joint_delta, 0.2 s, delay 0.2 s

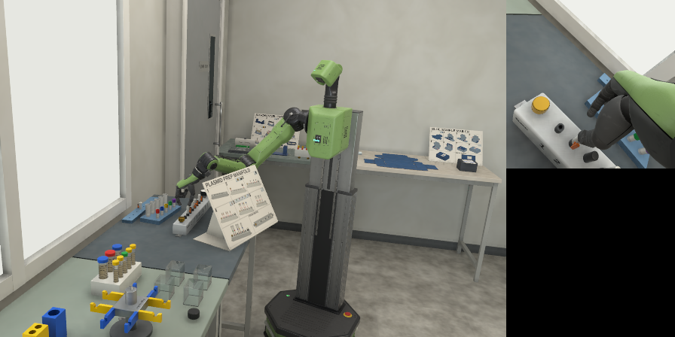R joints 31 29 76 -82 46, 597 -460 115, 2 1 -100, 56 -83 0, 14, tips 16 26 125, 15 67 126, 7 43 74, -10 40 66. Torso joints 786. Base. Camera 2179 707 803, -86 -45 -25, -47 88 6

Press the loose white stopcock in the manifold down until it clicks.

R500504492505485499t500500500i501500500m500500500r500500500 B500500500
